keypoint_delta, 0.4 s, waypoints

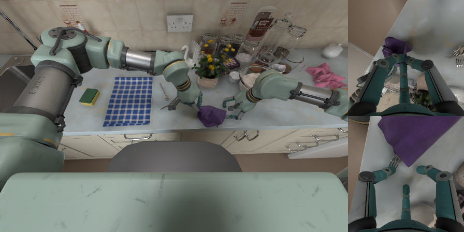R 292 551 354, -14 97 20, 2 -20 98, 53, tips 0 -34 147, 30 17 147, -30 18 147. L 99 487 331, 42 91 0, -87 40 29, 1, tips 0 4 146, 9 -5 147, -5 -10 143. Base. Head 0 60. Camera 1485, 0 87 50, 100 0 0

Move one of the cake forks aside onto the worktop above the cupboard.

R501507499501500497501497506t500493502i500499500m500500500 L486496500463518512537483485t500468474i460523458m529524469 B500500500
